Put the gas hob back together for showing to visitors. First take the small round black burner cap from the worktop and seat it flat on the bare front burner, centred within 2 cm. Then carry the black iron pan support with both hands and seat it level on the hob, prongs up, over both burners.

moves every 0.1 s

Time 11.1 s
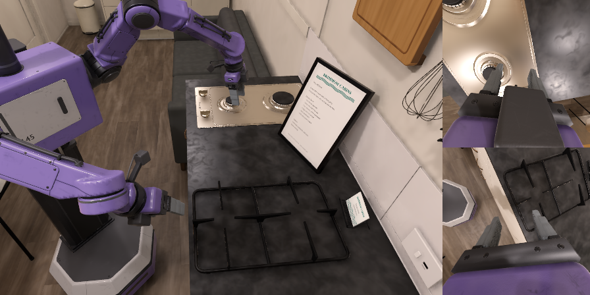C544 R468649347539584539592466481067e368575340 L517664482519598498465505406055e445566447

R514508489512520496500 L516484431496487485500e470497461
R514507488512520496497 L517484431496487485500
R515508488512520496500 L518487431496488486500
R515508488512520496497 L519491431497489487496
R515508488512520496500 L521498432497491488500e485509475
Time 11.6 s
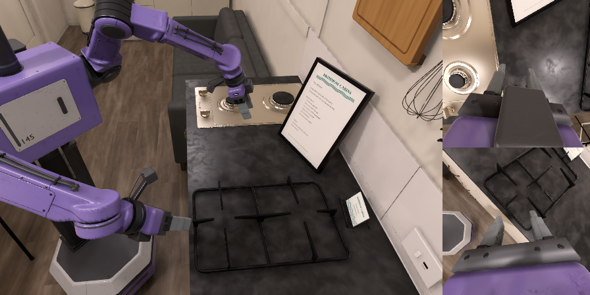C544 R474652342555574539580467449056e368578336 L525657453539592499485506401046e433567430

R514508488512520496497 L522504432498491489500e492510481
R515508488512521496500 L524507433498492489500e498512485
R514508488511521496497 L525508433498492490497e501518481
R514508487512520497500 L525510433497493490500e503524478
R513508487511519497500 L523509436497493490500e504526478
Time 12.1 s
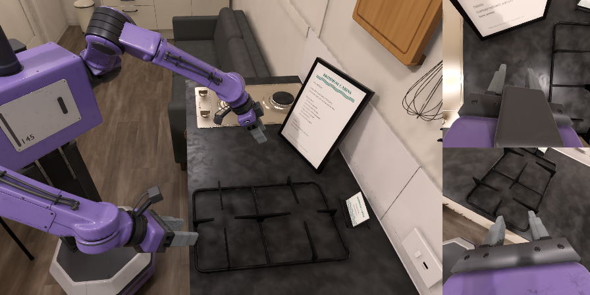C544 R480655337569565532559475423050e368582332 L534660425553585502498504400043e431574421

R509506490508513498500 L516508454498495493500e506515490
R505503495504508498500 Le509500505
L503501494e511489517
Le511486521
L500499501e511487522
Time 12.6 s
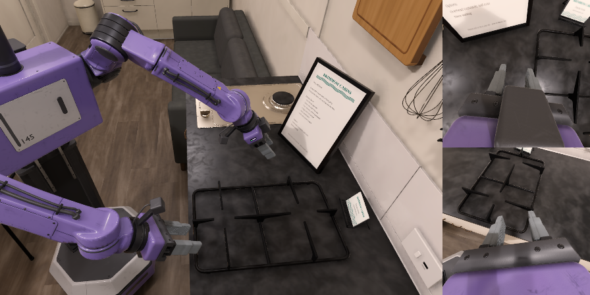C544 R482657335574561528548479415050e368584330 L538662413557582504503502400043e435575422

Le511488522
Le511489521
Le511491521
Le511492521
R500499500500500500497 Le511493522
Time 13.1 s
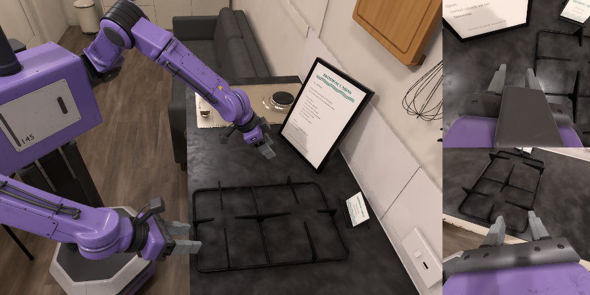C544 R482657334574561528549479415050e368584330 L538662413558582503503502400043e439571431

R503501497502504499500 L505502487500498498500e510503507
R507504493506510498497 L513505467499496495500e508519486
R511507489510516497500 L517511453499495493500e506532469
R514509486512519497500 L516518453499495493500
R514509485512520497500 L511520465499496495500
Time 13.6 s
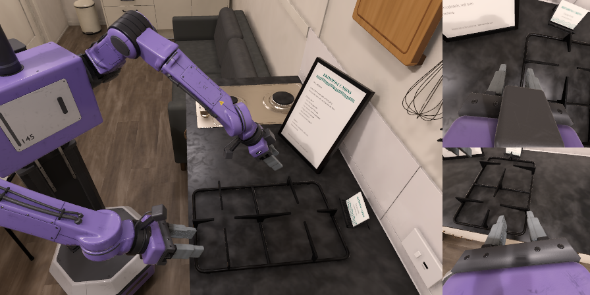C544 R485658332579557523538485409044e368588328 L542664403561579505507501400043e443578426

R513509486512520496500 L506518481
R511512489510518496500 L502512493
R508519491508514497497
R505523493506510498500
R503523495
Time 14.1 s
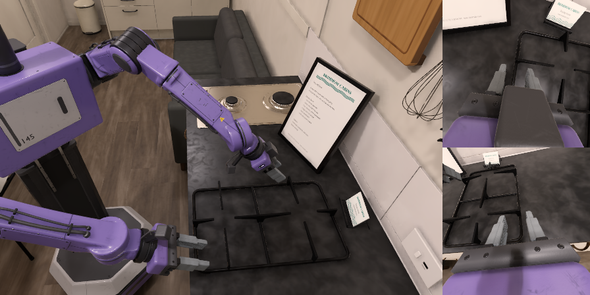C544 R490665327586551510512499401041e368598322 L544670396564577506510500400043e443584422

R501516497
R500509499
L500500501
hold
hold
